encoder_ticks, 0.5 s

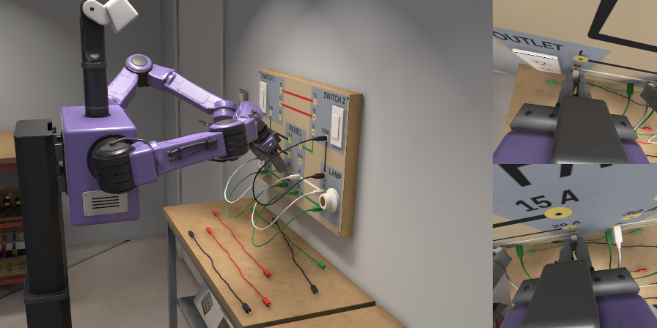R joints 98 -5 85 63 42 89 -136, 623 110 1063, 56 2 -83, 4 -100 0, 12. L joints 139 46 33 108 63 48 -125, 616 270 1061, 65 2 -76, 3 -100 0, 12. Torso joints 786. Camera -63 -1507 1563, 32 91 -27, 94 -33 2
3164,1993,3010,2769,2523,3062,503,12,3626,2575,2421,3282,2769,2590,621,12,786

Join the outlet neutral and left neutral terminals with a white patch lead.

3153,1970,3009,2700,2533,3041,475,0,3596,2556,2432,3238,2784,2570,611,0,786
